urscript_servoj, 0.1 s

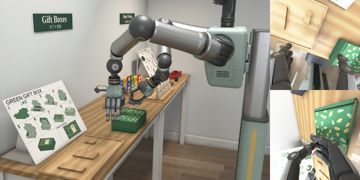R joints 105 -6 -121 113 -76 -39 31, 525 32 927, 71 2 -70, -70 -2 -71, 0, tips 0 -7 144, 23 0 144, 0 6 147, -23 1 144. L joints 113 39 -128 102 -65 12 -103, 534 260 926, 0 2 -100, 30 -95 -2, 126, tips 0 74 145, 23 -72 147, 0 -72 146, -23 -72 147. Torso joints 738. Base. Camera -15 1545 1408, 32 -91 -25, -94 -33 2
servoj([1.8346, -0.1108, -2.1165, 1.9689, -1.3287, -0.6809, 0.5453]) # right
rq_move(255) # right
set_thumb([0.000, -0.007, 0.144]) # right
set_index([0.023, 0.000, 0.144]) # right
set_middle([0.000, 0.006, 0.147]) # right
set_ring([-0.023, 0.001, 0.144]) # right
servoj([1.9756, 0.6777, -2.2283, 1.7805, -1.1398, 0.2154, -1.7931]) # left
rq_move(0) # left
set_thumb([0.000, 0.074, 0.145]) # left
set_index([0.023, -0.072, 0.147]) # left
set_middle([0.000, -0.072, 0.146]) # left
set_ring([-0.023, -0.072, 0.147]) # left
set_torso([0.738])
set_base([0.000, 0.000, 0.0000])

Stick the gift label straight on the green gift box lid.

servoj([1.8348, -0.1097, -2.1143, 1.9689, -1.3285, -0.6801, 0.5425]) # right
set_thumb([0.000, -0.001, 0.142]) # right
set_index([0.023, 0.001, 0.144]) # right
set_middle([0.000, -0.007, 0.141]) # right
servoj([1.9764, 0.6799, -2.2286, 1.7817, -1.1395, 0.2152, -1.7943]) # left
set_middle([0.000, -0.072, 0.147]) # left
set_base([0.000, 0.000, 0.0003])
